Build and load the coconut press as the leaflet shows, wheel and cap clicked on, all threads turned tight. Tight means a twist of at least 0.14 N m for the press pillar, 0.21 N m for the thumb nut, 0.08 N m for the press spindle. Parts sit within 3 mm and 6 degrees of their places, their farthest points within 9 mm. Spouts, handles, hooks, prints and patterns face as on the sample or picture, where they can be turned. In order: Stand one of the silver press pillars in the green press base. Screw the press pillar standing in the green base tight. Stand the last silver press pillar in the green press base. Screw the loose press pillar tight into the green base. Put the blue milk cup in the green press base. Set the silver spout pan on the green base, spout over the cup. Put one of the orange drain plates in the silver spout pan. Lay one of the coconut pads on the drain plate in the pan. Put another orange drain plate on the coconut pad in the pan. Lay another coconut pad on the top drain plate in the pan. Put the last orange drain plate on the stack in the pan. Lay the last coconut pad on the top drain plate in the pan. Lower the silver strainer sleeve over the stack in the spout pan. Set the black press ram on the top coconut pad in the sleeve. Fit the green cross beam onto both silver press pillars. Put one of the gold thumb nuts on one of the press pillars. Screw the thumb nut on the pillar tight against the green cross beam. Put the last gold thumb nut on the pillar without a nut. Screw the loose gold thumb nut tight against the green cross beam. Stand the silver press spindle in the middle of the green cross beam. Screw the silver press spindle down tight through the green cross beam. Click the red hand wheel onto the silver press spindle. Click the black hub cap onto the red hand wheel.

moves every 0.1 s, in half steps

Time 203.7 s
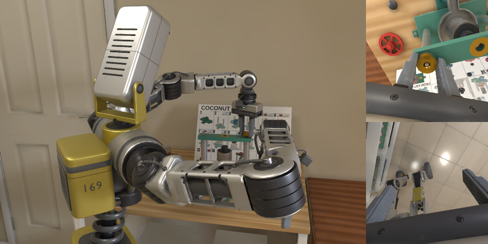C518 R552631459500600500538500407110e536575388 L558627595500600501433499574030e486574589

L503500499500610500500
L503498499500610500500
L501498498500612500500
L501498498501612498500e498498504
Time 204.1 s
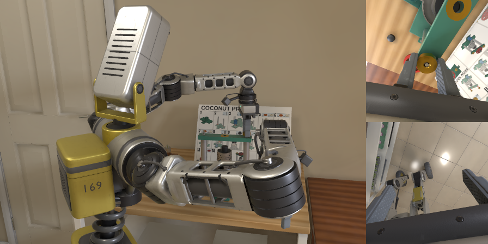C518 R552631459500600500538500407110e536575388 L558627595500600500510500600030e485576589

L501498498500612500500
L502498496500612500500
L502498496500612500500
L502498496500612500500e498502499
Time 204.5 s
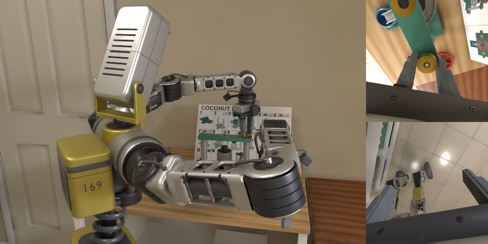C518 R552631459500600500538500407110e536575388 L558627595500600500581500559030e486577590

L502498496498610499500
L502498496500610500500
L500498496500612500500
L500498496500612500500e503500499
